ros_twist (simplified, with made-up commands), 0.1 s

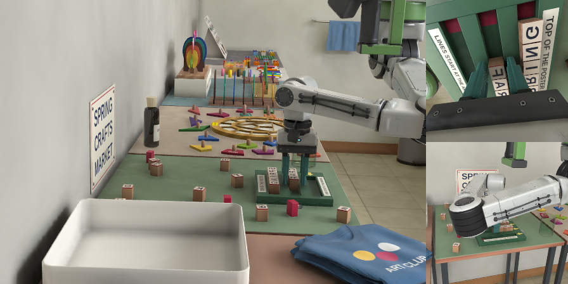R 596 188 37, 0 0 -100, 100 -1 0, 35. Base. Camera 769 1767 508, 2 -97 -24, -100 -3 3

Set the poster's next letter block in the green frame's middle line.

twist: {linear: {x: 0.001, y: 0.001, z: 0.088}, angular: {x: 0.00, y: 0.00, z: 0.00}}
gripper: {position: 0.035}
cmd_vel: {linear: {x: 0.000, y: 0.000}, angular: {z: 0.00}}
